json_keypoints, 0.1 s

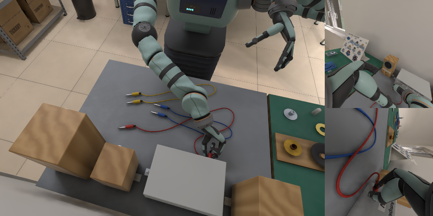R 698 136 42, 75 -2 -66, 3 100 0, 6, tips 20 26 104, 13 51 105, 6 38 53. L 471 194 302, 60 -50 -62, -57 -81 11, 81, tips 13 10 103, 18 -89 104, 3 -89 105. Base. Camera 897 -2 635, -50 -9 -86, -23 97 3
{"right": {"points": [608.3, 138.5, 121.8, 697.9, 123.1, 42.3, 698.6, 148.8, 42.4], "thumb": [19.8, 26.2, 104.4], "index": [13.5, 51.4, 105.0], "middle": [5.6, 37.8, 52.6]}, "left": {"points": [399.3, 254.5, 377.0, 442.5, 153.0, 308.1, 499.8, 234.9, 296.6], "thumb": [12.7, 10.3, 103.3], "index": [17.8, -89.0, 104.3], "middle": [3.4, -89.5, 105.3]}, "base": [0.0, 0.0, 0.000]}

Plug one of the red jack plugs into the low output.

{"right": {"points": [597.5, 139.0, 125.5, 684.8, 118.4, 43.9, 685.9, 154.2, 43.9], "thumb": [15.3, 19.9, 104.4], "index": [12.5, 59.0, 104.9], "middle": [5.6, 37.3, 56.7]}, "left": {"points": [399.5, 254.3, 377.0, 442.7, 152.8, 308.0, 499.9, 234.7, 296.6]}, "base": [-0.2, 0.0, 0.000]}
